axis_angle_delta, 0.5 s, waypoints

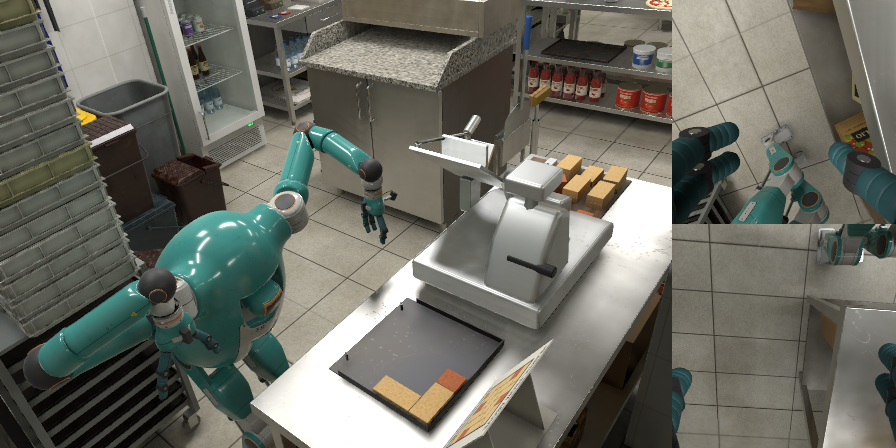R 271 -359 262, 0 0 -100, 0 100 0, 126, tips 0 -75 146, 12 74 147, -12 74 147. L 247 446 92, 0 0 -100, 85 -52 0, 62, tips 0 40 145, 12 -39 146, -12 -39 146. Base. Camera 1120 -838 1190, -52 65 -56, 82 56 -12

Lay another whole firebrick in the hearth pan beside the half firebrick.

right index: 0.0 0.0 0.0
left position: 0.0 0.0 0.0; gripper: 6.3; thumb: 0.0 0.0 0.0; index: 0.0 0.0 0.0
base: 0.1 1.2 0.1
